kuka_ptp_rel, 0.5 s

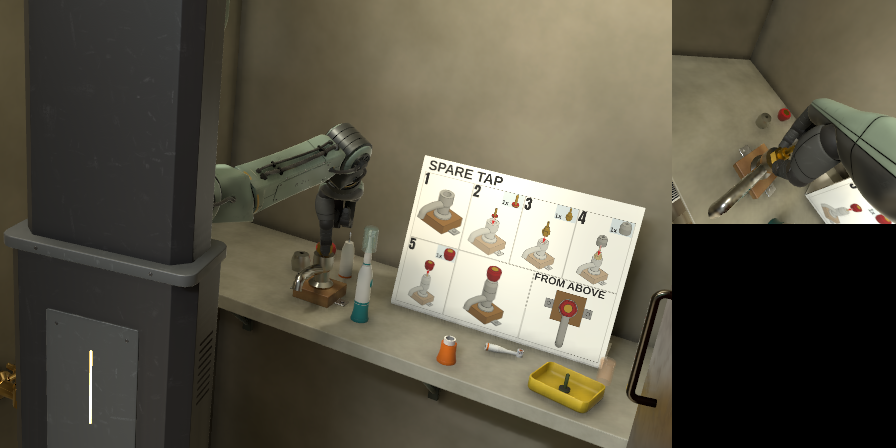R joints 31 -7 108 26 -75 -44, 480 -125 115, 0 1 -100, 98 21 0, 8, tips 18 36 148, 21 73 150, 8 52 77, -13 50 69. Torso joints 828. Camera -1039 -495 758, 91 21 -36, 27 -96 11

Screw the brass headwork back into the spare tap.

PTP_REL {A1 -10.14, A2 -4.53, A3 4.22, A4 -23.80, A5 8.86, A6 41.10}
GRIP(0.0)
SET_thumb({thumb_x 1.2, thumb_y 0.0, thumb_z 0.1})
SET_middle({middle_x 0.0, middle_y 2.1, middle_z -1.3})
SET_ring({ring_x 0.0, ring_y 1.0, ring_z -1.5})
